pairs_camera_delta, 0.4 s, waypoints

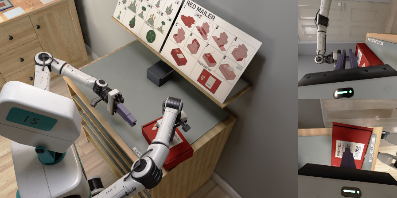R 101 186 1259, 1 62 78, -87 38 -30, 0. L -74 106 1218, 65 64 -41, -17 65 74, 14. Base. Camera 1190, -1 -63 -78

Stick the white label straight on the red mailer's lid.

R: position x=-20 y=+9 z=-6 rotation rx=+0.0 ry=-0.1 rz=+0.0 | L: position x=-7 y=-8 z=-3 rotation rx=+0.0 ry=+0.1 rz=+0.2 | base forward=+0 left=+0 turn_left=+0.0
